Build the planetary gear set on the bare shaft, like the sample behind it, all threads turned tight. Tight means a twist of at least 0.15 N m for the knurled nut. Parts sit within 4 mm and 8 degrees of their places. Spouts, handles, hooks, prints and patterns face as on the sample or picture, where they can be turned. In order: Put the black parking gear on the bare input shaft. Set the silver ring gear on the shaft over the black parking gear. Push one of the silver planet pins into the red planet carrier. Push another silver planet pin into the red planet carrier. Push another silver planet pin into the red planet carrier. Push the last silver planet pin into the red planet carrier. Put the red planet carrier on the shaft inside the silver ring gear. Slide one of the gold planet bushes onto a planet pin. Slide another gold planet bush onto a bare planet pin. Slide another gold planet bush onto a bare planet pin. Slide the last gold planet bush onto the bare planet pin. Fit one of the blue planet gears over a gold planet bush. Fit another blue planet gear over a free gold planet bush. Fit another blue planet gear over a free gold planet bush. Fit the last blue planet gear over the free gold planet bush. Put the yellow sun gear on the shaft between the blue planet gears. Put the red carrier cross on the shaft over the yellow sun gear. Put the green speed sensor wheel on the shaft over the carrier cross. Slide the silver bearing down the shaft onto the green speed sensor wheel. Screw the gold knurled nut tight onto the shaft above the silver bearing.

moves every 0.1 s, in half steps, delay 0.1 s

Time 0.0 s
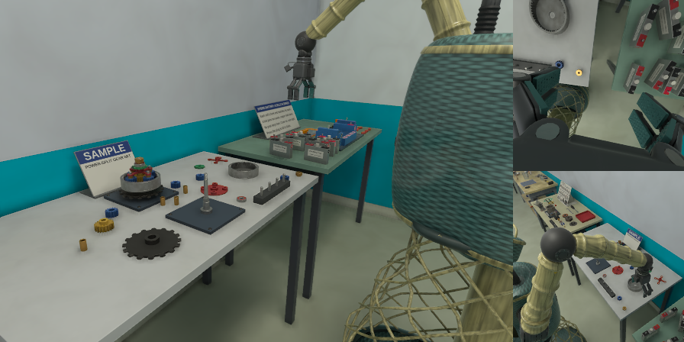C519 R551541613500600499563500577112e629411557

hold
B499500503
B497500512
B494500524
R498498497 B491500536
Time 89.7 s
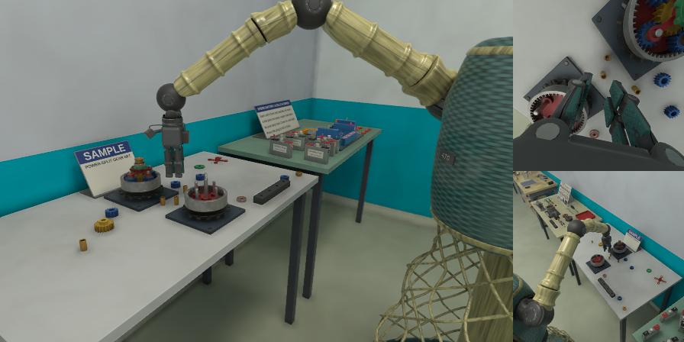C519 R437591502501600500491500600031e537467506

R489542505
R496524500501498502500
R499512498
hold
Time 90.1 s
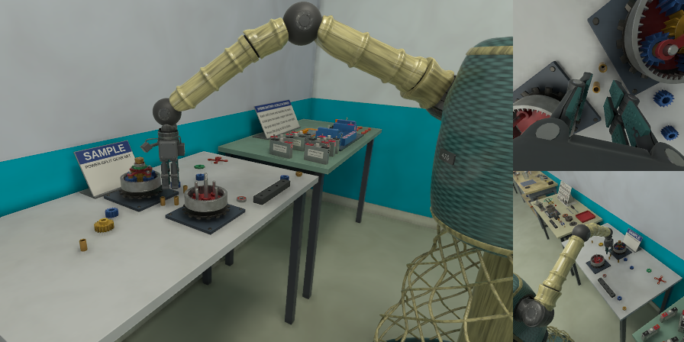C519 R433601504500600500484500599031e533476508

hold
hold
R503508501
R503522501
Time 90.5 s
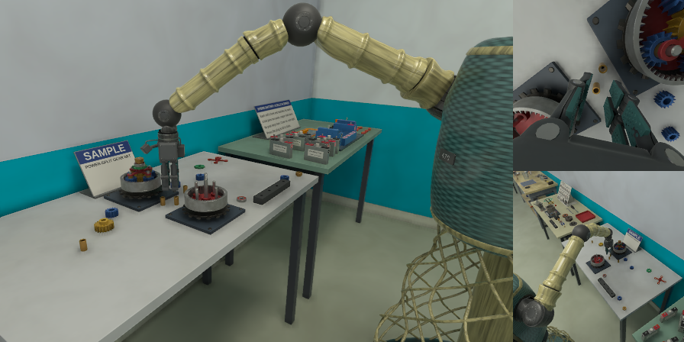C519 R433602504500600500484500599031e533477508

R503536501
R502542499
R502538499
R500526500
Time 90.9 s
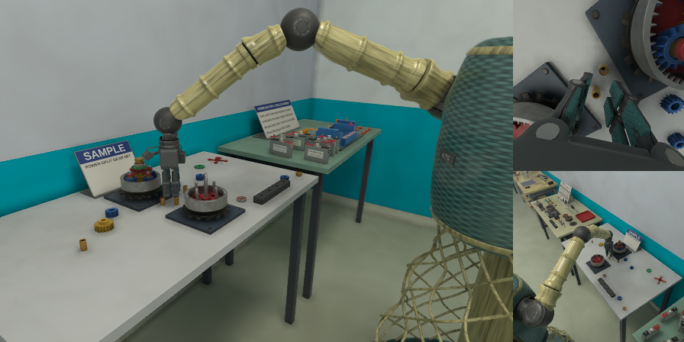C519 R434609504500600500484500599031e532481508

R500512500
hold
hold
R502498499500498500469
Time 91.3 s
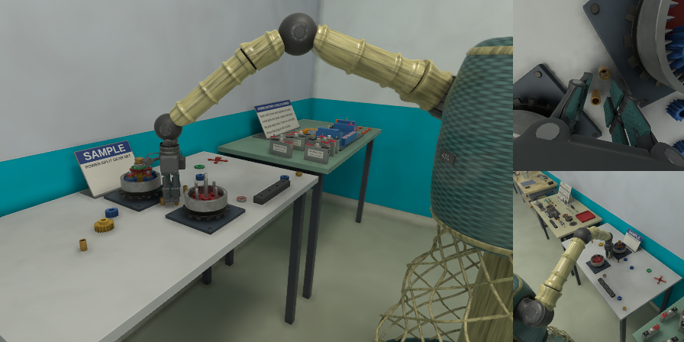C519 R434612504500600500484500599031e531483508

hold
R500500500
hold
hold
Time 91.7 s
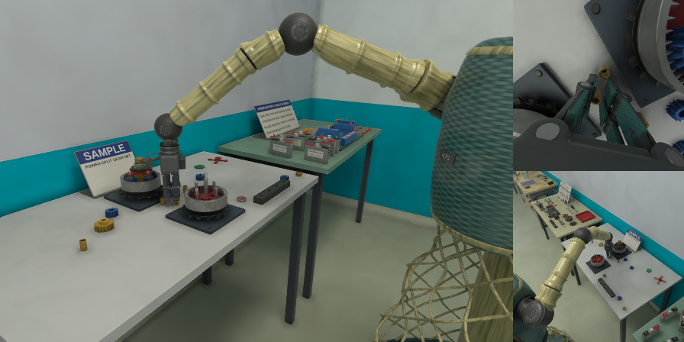C519 R434612504500600500483500599015e531483508

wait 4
R500492500
R502480499
R503460498
R504442495
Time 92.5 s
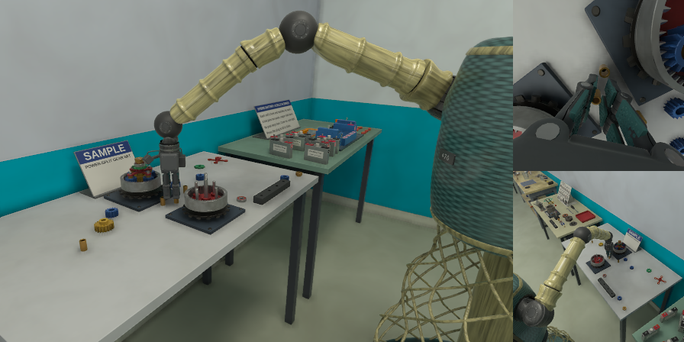C519 R434610504500600500483500599015e531482508

R511432491
R518434487
R523436481
R531440474
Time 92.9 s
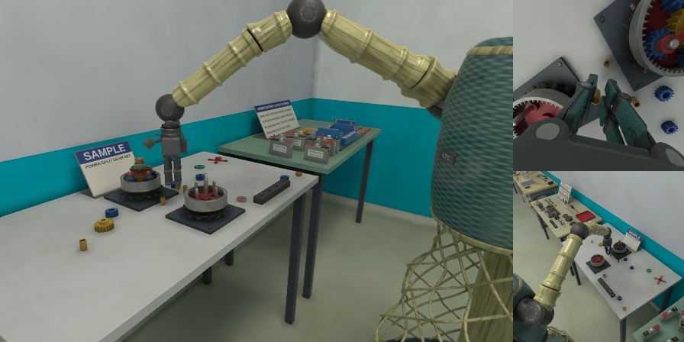C519 R437596502500600500483500599015e535471507

R537448468
R542456465
R543468467
R539480469
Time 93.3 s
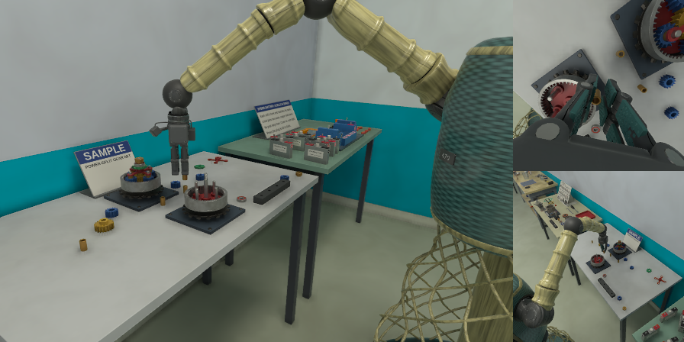C519 R445585495500600500483500599015e542458504

R530492477
R518500487
hold
R502502499
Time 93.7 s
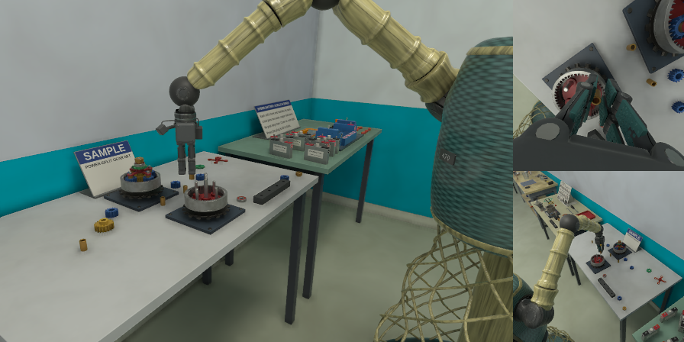C519 R450583491500600500483500599015e546453501

hold
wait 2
R503500501
R507502500
R509504499
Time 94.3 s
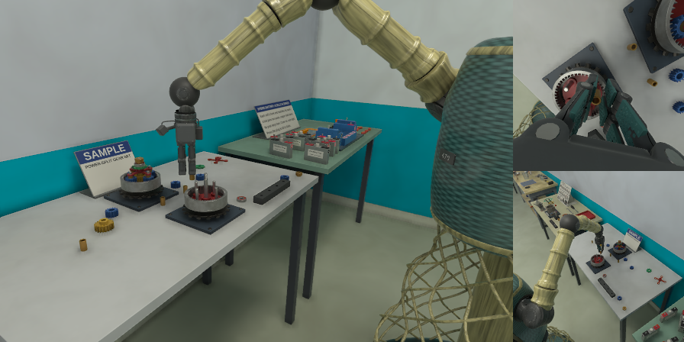C519 R451584491500600500483500599015e546453501

R509504499
R508504502
R508506502
R506506501
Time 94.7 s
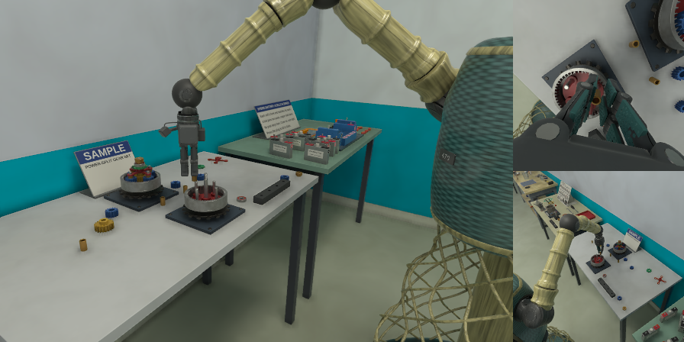C519 R452585491500600500483500599015e546452501

R502508499
R502510499
R502510499
R502510499
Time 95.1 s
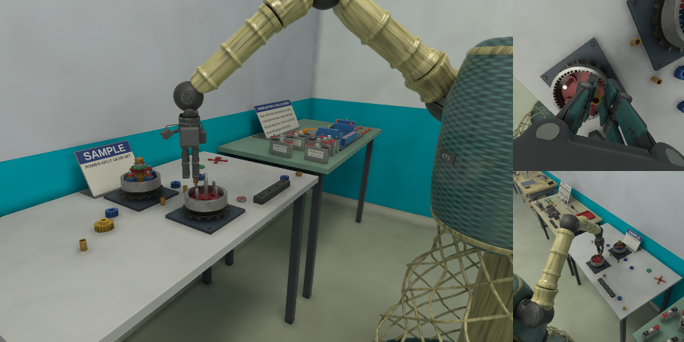C519 R453587491500600500483500599015e546453501

R500510500
R500510500
R500510500
R502510499
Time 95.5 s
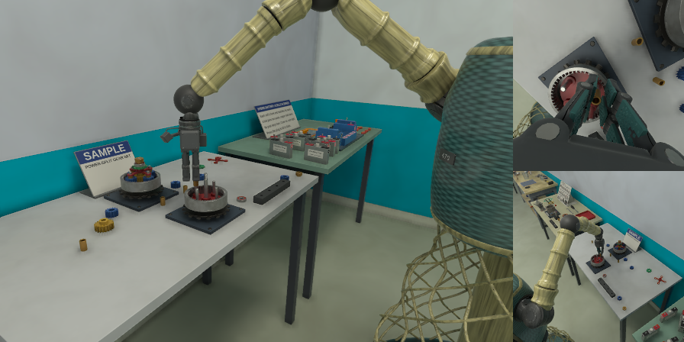C519 R453589491500600500483500599015e545454501

R502510499
R502510499
R502510499
R502510499
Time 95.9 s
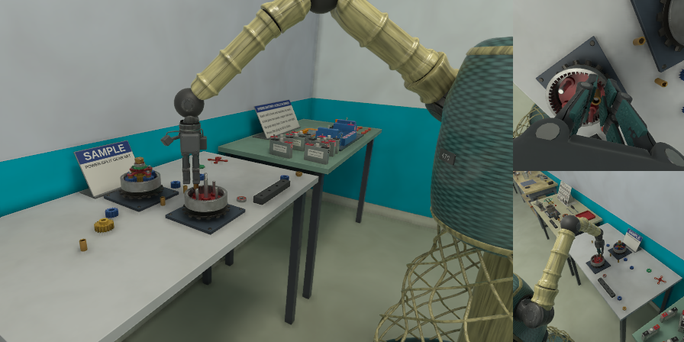C519 R453592491500600500483500599015e544455500

R502510499
R502510499
R502510499
R502510499501500502500
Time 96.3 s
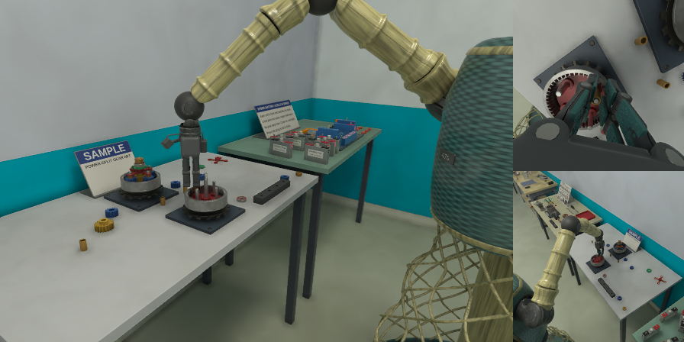C519 R453594491500600500483500599015e544456500

R502510499
R502508499
R501508497
hold
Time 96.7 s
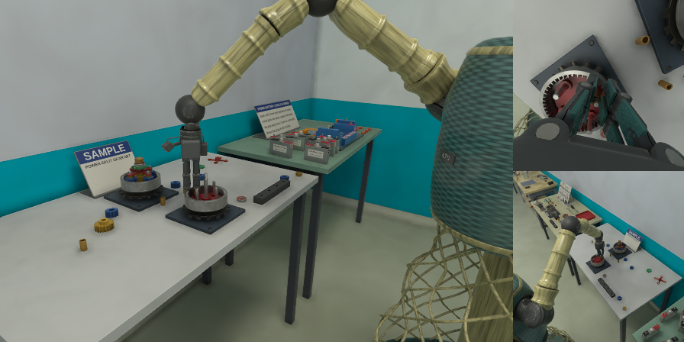C519 R454596491499600501483499599015e543457500

hold
R500500500
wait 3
R500500500500500500510
R500500500500500500508
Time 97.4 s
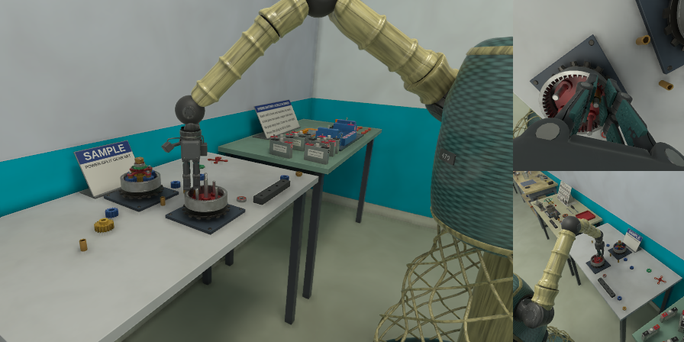C519 R453596491499600501483499599015e543458500

hold
hold
hold
hold
R501490497
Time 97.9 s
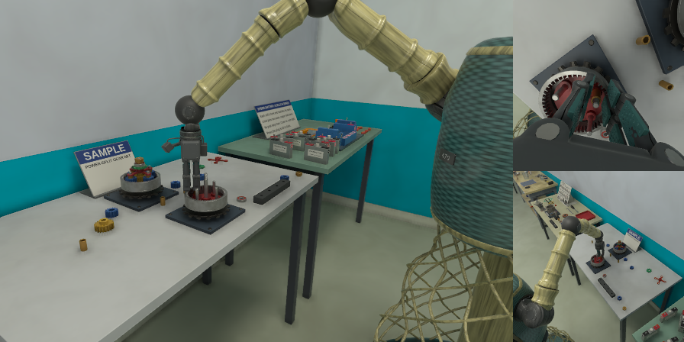C519 R453596491500600501483499599023e543458500

R501480497
R502464499
R500454500500498500507
R496458500500490500500
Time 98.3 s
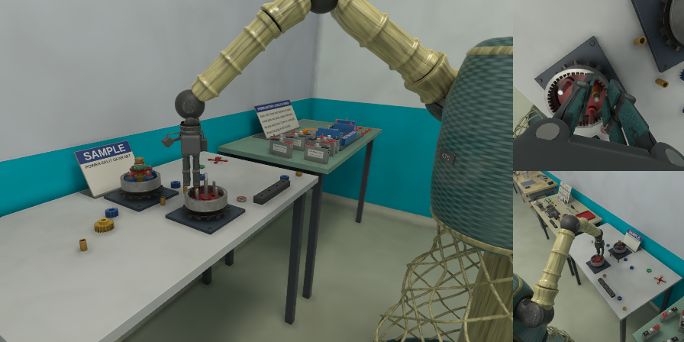C519 R454591491499600501483499599023e544455500

R490472504500482500500
R484484505500472500500
R481490507500466500500
R480496505500462500500
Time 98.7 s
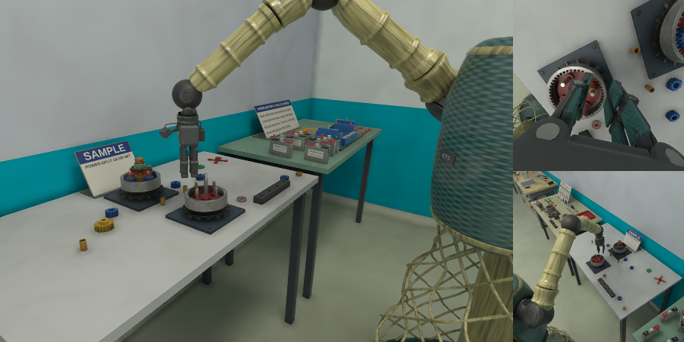C519 R451585492499600501467499594030e546453503

R480500505500462500500
R480504505502464499500
R480504505500464500500
R480506505500462500500
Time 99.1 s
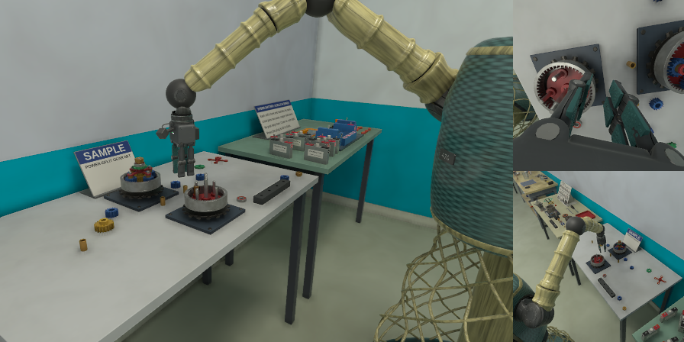C519 R446585493499600501442499581030e544456509

R481506507500462500500
R480508505500462500500
R480510505500464500500
R482512504500464500500
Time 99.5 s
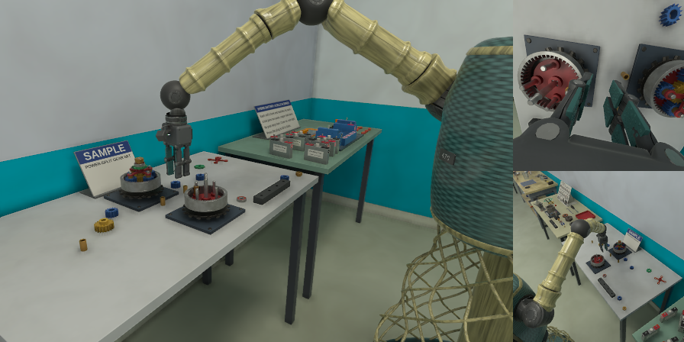C519 R442587495500600500421500561030e541462514

R480510505500462500500
R481512507500462500500
R480512505500464500500
R480514505500464500500
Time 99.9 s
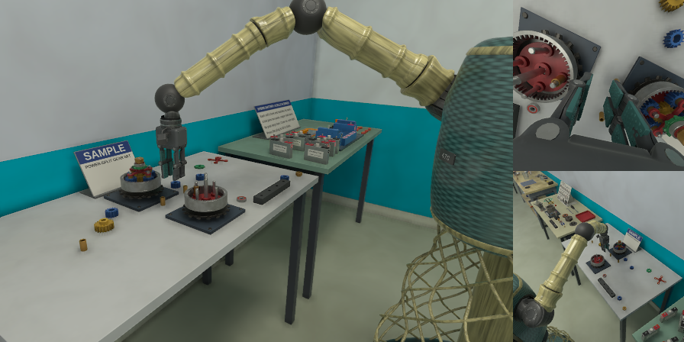C519 R438590496500600500407500537030e538468519

R480514505500462500500
R480516505500462500500
R480518505501462502500
R480518505501464502500
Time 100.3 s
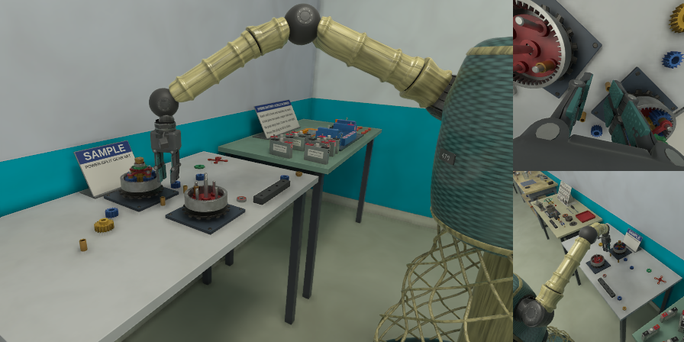C519 R433593497500600500400500508030e535475522

R482520504500464500500
R483524506500464500500
R481528507500466500500
R486524504500476500500
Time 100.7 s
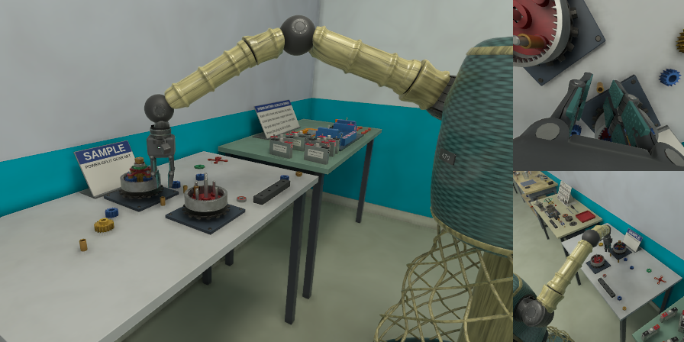C519 R429598499500600500402500481030e532483524

R493520500500486500500
hold
R502502499498498501500
R500498500
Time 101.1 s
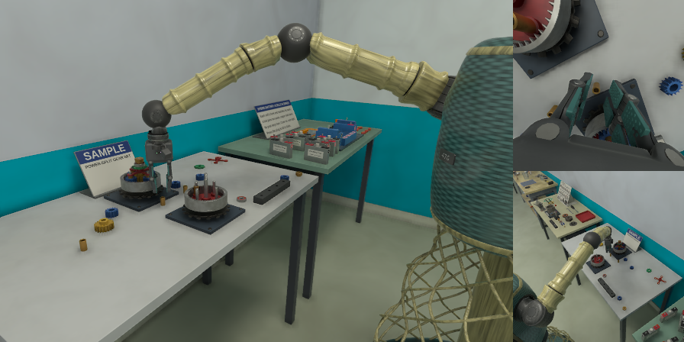C519 R427602499501600500404501472030e531488524

hold
R500502500
R502510499503500501500
R500520500
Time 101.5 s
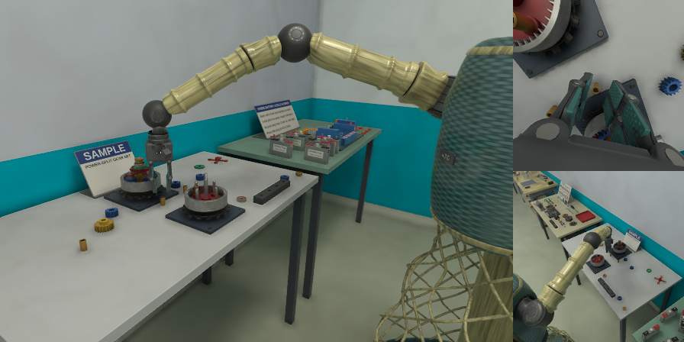C519 R427602499500600499404500471030e531488525

R500534500501500502500
R500544500
R501540502
R500526500
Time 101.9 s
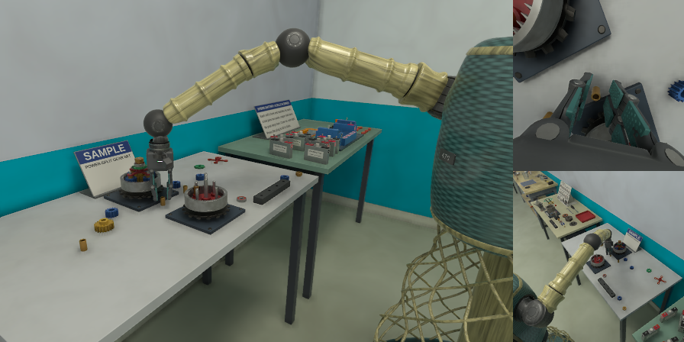C519 R427610499500600500404500471030e529492524

R502510499
R502502499
hold
R500500500500500500470
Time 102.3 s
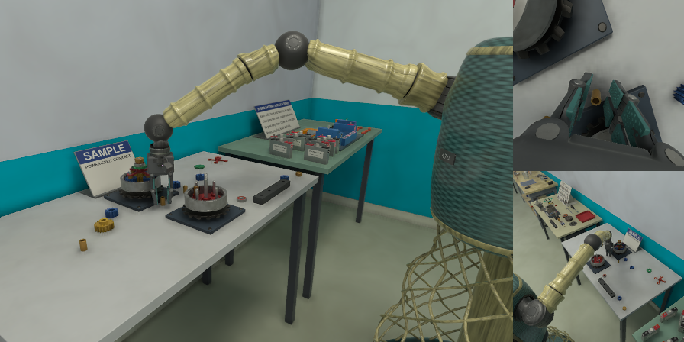C519 R427612499499600500404500471030e529494524

hold
hold
hold
hold
